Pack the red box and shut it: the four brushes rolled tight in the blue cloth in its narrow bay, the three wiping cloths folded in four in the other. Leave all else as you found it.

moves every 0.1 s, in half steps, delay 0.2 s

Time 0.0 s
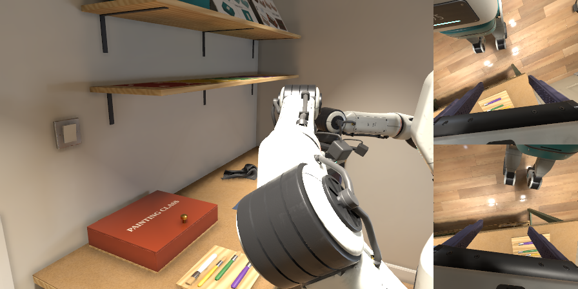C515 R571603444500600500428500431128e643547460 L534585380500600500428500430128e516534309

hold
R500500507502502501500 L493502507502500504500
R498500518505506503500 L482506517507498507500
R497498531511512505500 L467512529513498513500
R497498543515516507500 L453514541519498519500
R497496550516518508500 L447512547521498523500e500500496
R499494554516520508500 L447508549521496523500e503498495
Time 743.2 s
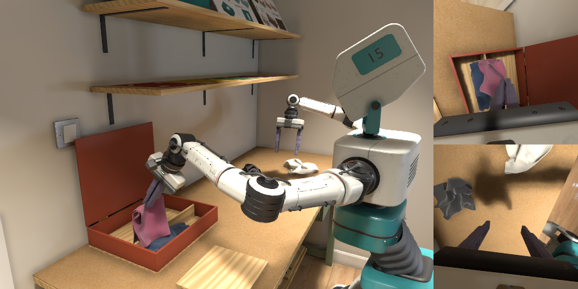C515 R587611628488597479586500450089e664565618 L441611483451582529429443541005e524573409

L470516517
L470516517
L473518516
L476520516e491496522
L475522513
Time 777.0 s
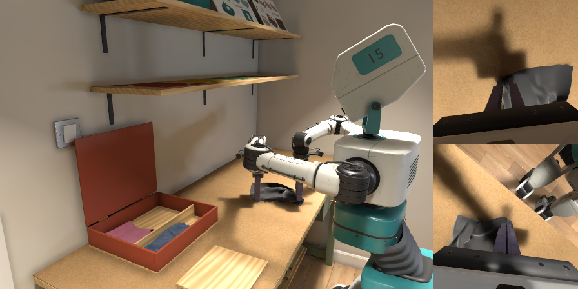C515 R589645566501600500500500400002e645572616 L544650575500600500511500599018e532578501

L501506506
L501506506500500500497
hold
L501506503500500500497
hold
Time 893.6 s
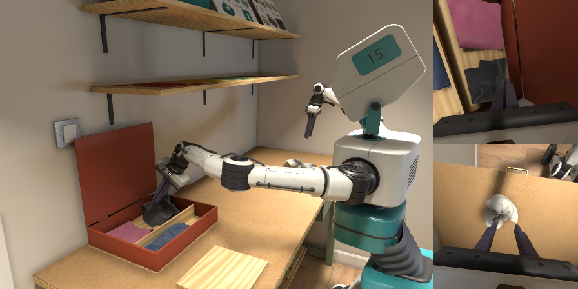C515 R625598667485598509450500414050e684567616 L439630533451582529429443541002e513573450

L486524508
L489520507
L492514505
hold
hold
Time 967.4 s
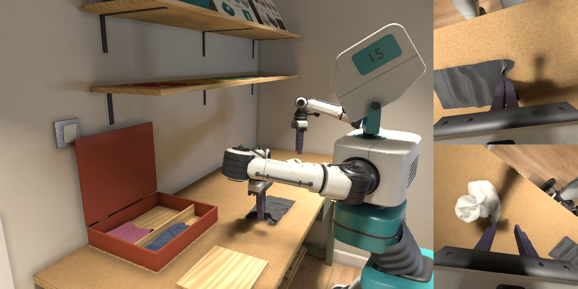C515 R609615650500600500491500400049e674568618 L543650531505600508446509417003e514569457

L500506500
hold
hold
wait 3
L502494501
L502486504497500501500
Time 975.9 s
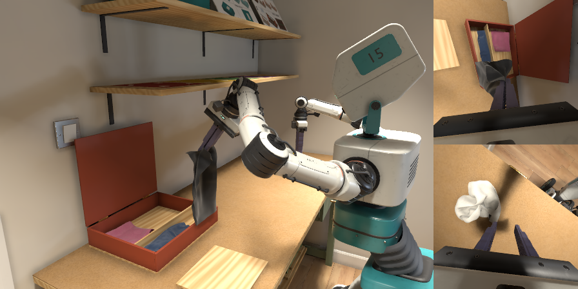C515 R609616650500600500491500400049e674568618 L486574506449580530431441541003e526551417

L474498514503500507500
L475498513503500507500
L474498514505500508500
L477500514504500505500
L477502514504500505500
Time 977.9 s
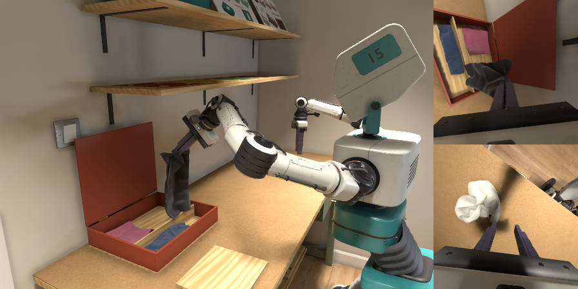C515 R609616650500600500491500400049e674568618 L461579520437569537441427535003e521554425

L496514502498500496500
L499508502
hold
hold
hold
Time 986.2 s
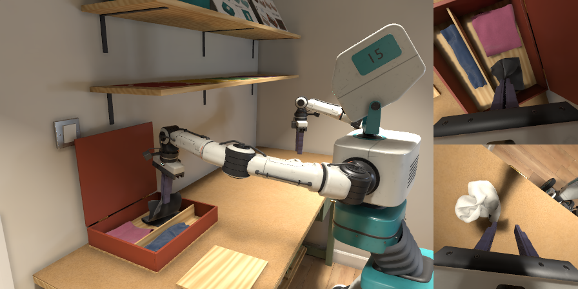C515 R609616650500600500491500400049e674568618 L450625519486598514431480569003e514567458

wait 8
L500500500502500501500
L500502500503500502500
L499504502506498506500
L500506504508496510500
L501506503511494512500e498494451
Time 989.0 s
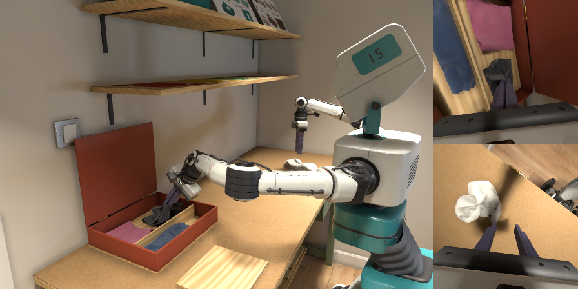C515 R609616650500600500491500400049e674568618 L450633523448578535436437544003e515572431

L500514507505494508500
L502512508503496507500
L501508506504496505500
L501504503
hold
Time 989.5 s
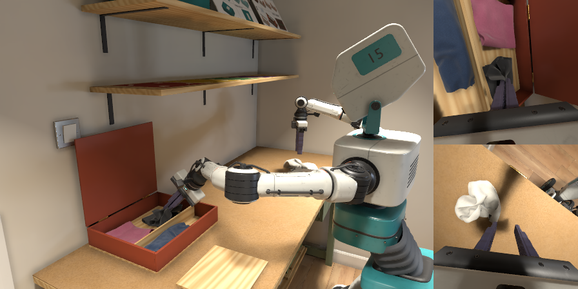C515 R609616650500600500491500400049e674568618 L450636525441572536438431537003e515574432

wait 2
L497494501
L496488502498498499500
L497482505
L497478505499500497500
L495476504498500496500
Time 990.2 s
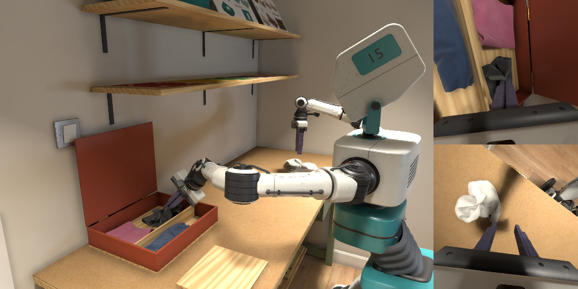C515 R609616650500600500491500400049e674568618 L450635526440572535438431536003e515574432

L494476506e500482512
L496476507498500499500
L494476506497500498500
L492476505
L494474506499498497500
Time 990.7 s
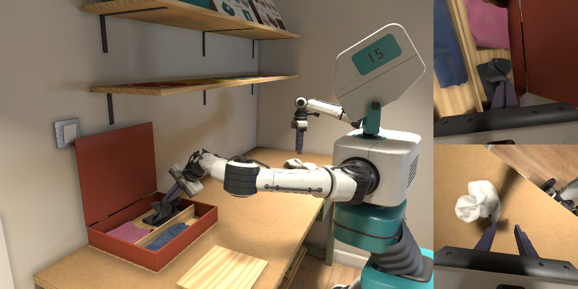C515 R609616650500600500491500400049e674568618 L449629527442574534436433537003e514570435

L497476505499498497500
L494476506498500496500
L490480508
L485484509497500498500
L482488510497500498500
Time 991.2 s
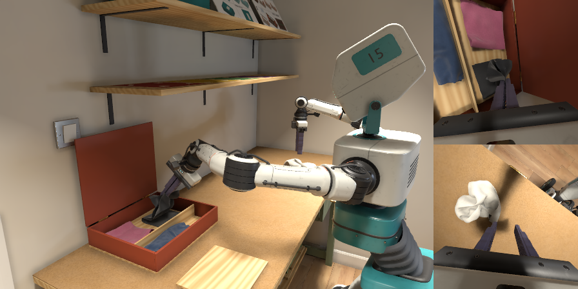C515 R609616650500600500491500400049e674568618 L447623529444576532434435538003e514568438

L481488512499500497500
L482488510499500497500
L481488512499500497500
L481488512498498496500
L481488512
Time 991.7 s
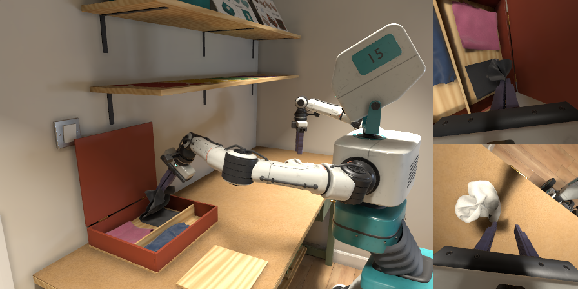C515 R609616650500600500491500400049e674568618 L443619532446579531432438540003e514566444

L482488510498500499500
L482492510499500497500
L481500512499500497500
L481508512498500499500
L478510512498500499500
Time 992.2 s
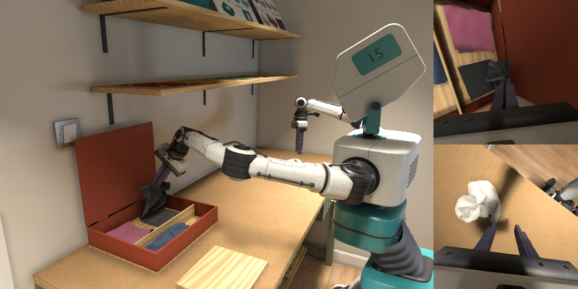C515 R609616650500600500491500400049e674568618 L437616535449581529430441540003e514566453

L478510512499500497500
L479512510
L482512510498500499500
L492514505
L503516499
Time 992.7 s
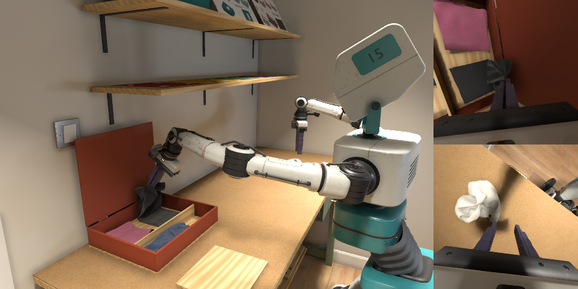C515 R609616650500600500491500400049e674568618 L432618538451582528429443541003e515568462

L509518494501500503500e495496478
L511520493
L513518491502500501500
L515518491502500501500
L519516488502500501500
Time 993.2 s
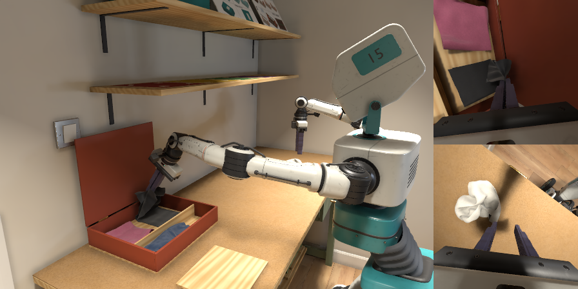C515 R609616650500600500491500400049e674568618 L432623538450582528429443542003e514569461

L519512488502500501500
L519512488503500502500
L518512490502500504500
L518512490
L518512490501500503500
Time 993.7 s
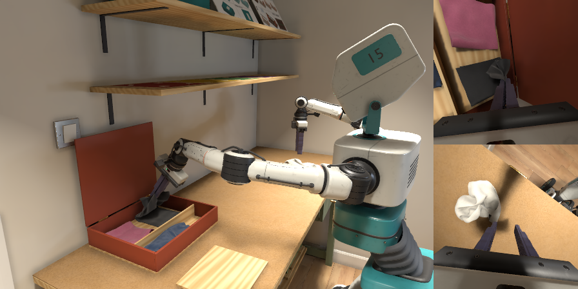C515 R609616650500600500491500400049e674568618 L437627535448580530431440540003e513570452

L516516489
L515518491502500501500
L515520491502500501500
L514520492501500503500
L513520491501500503500
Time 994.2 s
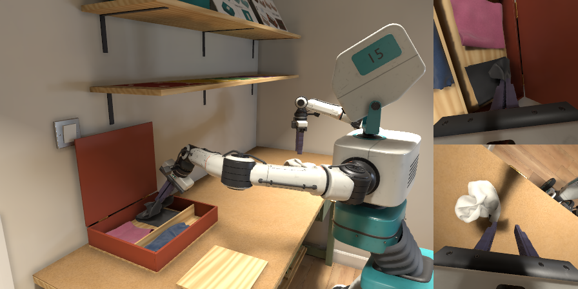C515 R609616650500600500491500400049e674568618 L442631532446579531432438539003e513571445

L514518492502500501500
L511516493502500501500
L508510495
L506506499
hold
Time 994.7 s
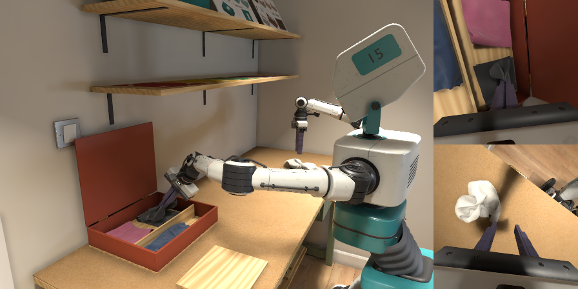C515 R609616650500600500491500400049e674568618 L445636530445577532433436539003e513573441

L500500500
hold
L500498500502500501500
hold
L500500500
hold
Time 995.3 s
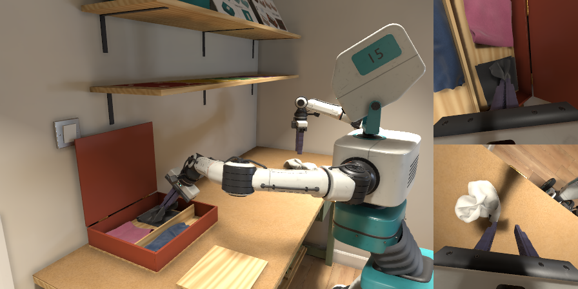C515 R609616650500600500491500400049e674568618 L446637530444577532434436539003e513573440

L500502500
L502504497498500499500
L505508496498500496500
L508512495498500496500
L510516495498500496500e501496498
L511516493499500494500
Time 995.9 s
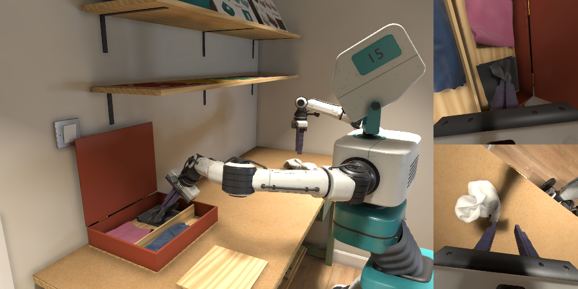C515 R609616650500600500491500400049e674568618 L447638529445577531433437539003e513573440

L510514495497500493500
L508518495495500492500
L507516497497500493500
L507512497498500496500
L504508498
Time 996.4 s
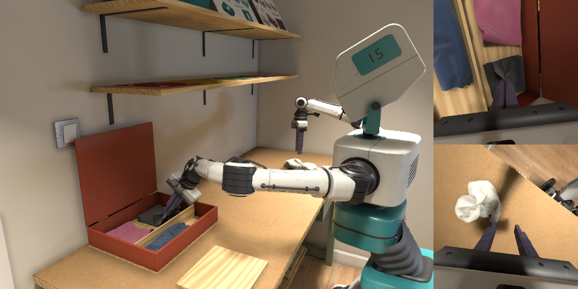C515 R609616650500600500491500400049e674568618 L449642528449581529430441541003e513573440

L501504498498500499500
hold
L500500500
hold
hold
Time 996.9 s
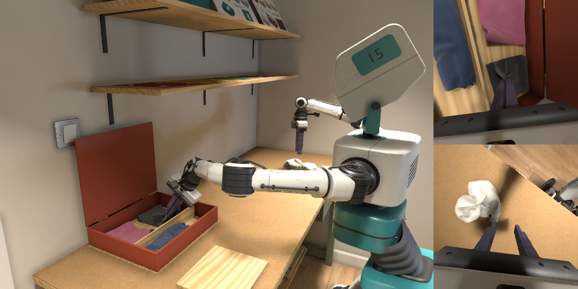C515 R609616650500600500491500400049e674568618 L450644527451582528429443541003e513574441

L500500500500500500510
L500500500501500498507
hold
L500498500500500500511
hold
L503498499498500499508
hold
L500498500500500500510
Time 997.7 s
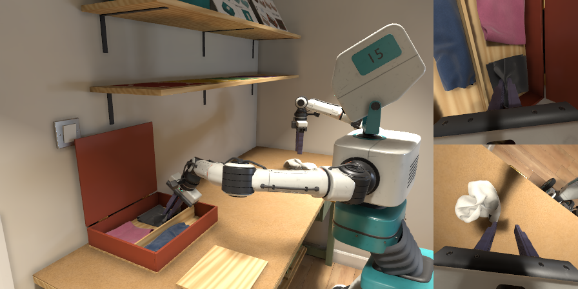C515 R609616650500600500491500400049e674568618 L450643527451583528429444541010e513574441

hold
hold
hold
hold
hold
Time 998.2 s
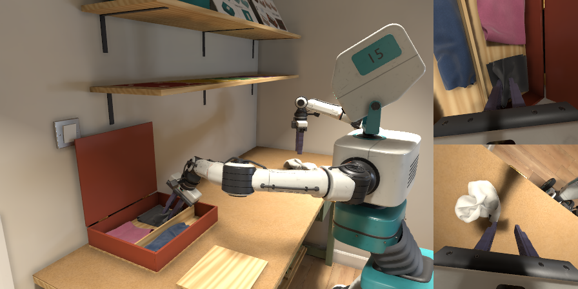C515 R609616650500600500491500400049e674568618 L450643527452583528428444542020e513573441

L504496498
L508492495
L513486494
L514482492
L514480492499502497500
L514480492
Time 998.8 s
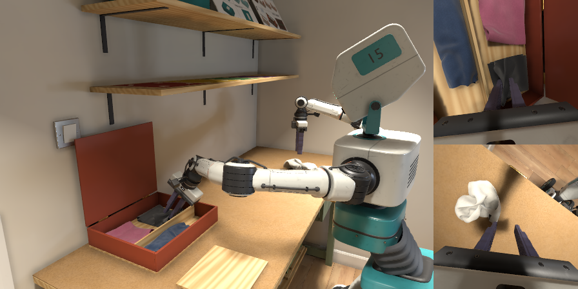C515 R609616650500600500491500400049e674568618 L452642526452583528428444542020e513573439

L514478492499500497500
L511478493498500496500
L511478493
L510478495498500496504
L505478496
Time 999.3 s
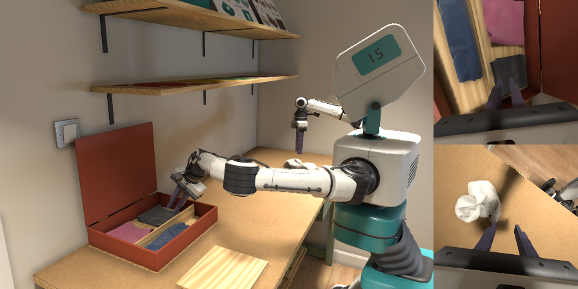C515 R609616650500600500491500400049e674568618 L456636524454584528427446543020e514570436

L498476499498500496507
L496476500498500496500
L496474500498500496503e502482508
L495476497498500496500
L496476500498500496503
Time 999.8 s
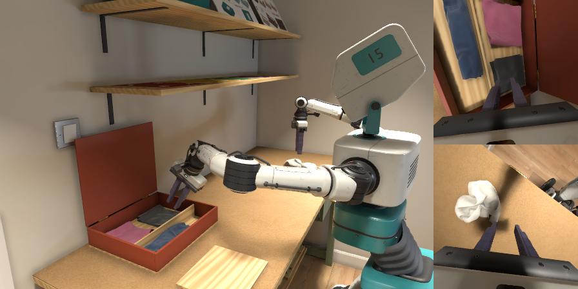C515 R609616650500600500491500400049e674568618 L456629523456586526426449544027e515568436

L496476500498500496500
L496474500498500496500
L496476500498500496500
L494476498498500496505
L495476497498500496500
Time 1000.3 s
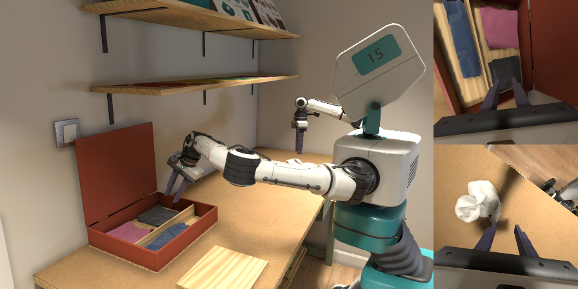C515 R609616650500600500491500400049e674568618 L455623523460588524424453545033e515565439

L496474500
L496480500498500499500
L498486499498500499500
hold
L500498500
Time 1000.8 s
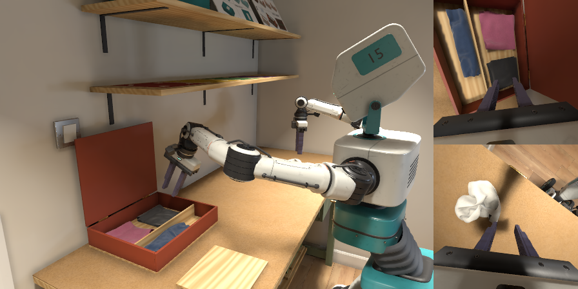C515 R609616650500600500491500400049e674568618 L454616523462590523423456546038e515562441

hold
hold
R500504504500494500500
R496508510501486498497
R493512515501476498500
R493514519500470500500
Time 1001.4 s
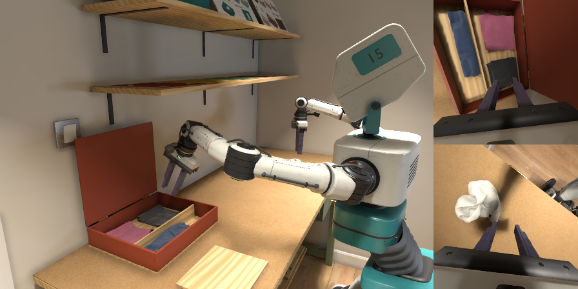C515 R609616650500600500493500400049e674568618 L454615522462590523423456546038e515562442

R493516522500468500500
R493516522502468501500
R493516519502468501500
R492516521500466500497
R493516522500466500500
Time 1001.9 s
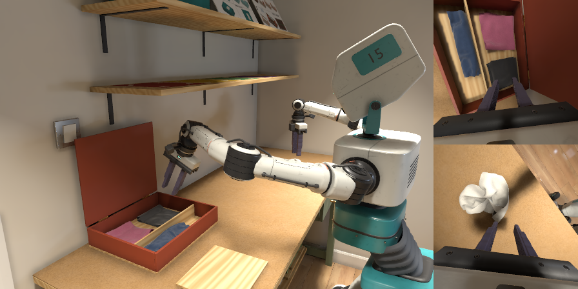C515 R607620655500600500520500402046e670569619 L454615522462590523423456546038e515562442

R493516522502468501500
R493516522502468501500
R493516519500468500500
R495522516500468500500
R495528511503468499500e494506501
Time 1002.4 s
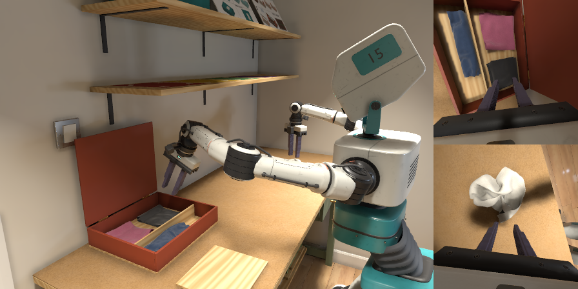C515 R605624661500600500549500413043e666571619 L454615522462590523423456546038e515562442

R498530511503468499500e500504500
R497528508500466500500
R497530508500466500500
R497528508500468500500
R497522508500476500500
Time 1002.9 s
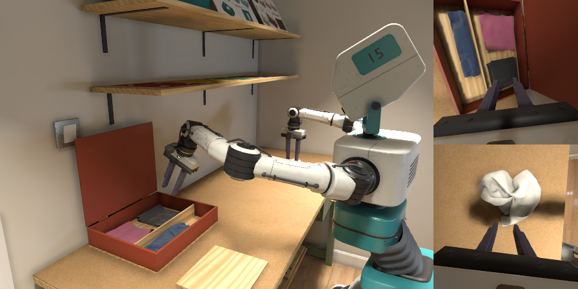C515 R604631664501600500574500433043e663573619 L454615522462590523423456546038e515562442

R497516505502482501500
R499508502
R500502500500498500500
hold
R500500500
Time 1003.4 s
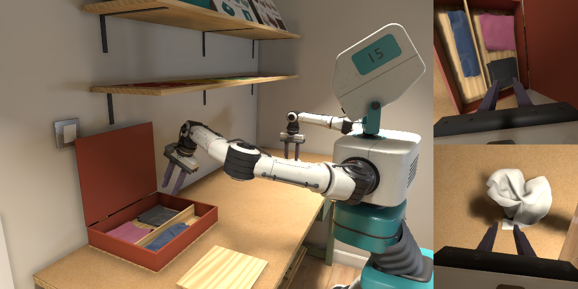C515 R604637666500600501586500449043e663575619 L454615522462590523423456546038e515562442

hold
R500504500
R500510500500500500497
R499516502
R499520502
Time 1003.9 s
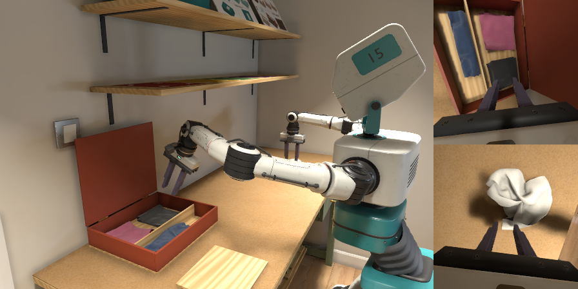C515 R604637666500600501586500449043e662575619 L454615522462590523423456546038e515562442

R499522502
R499520502498500499496
R499520502
R499522502
R501522503
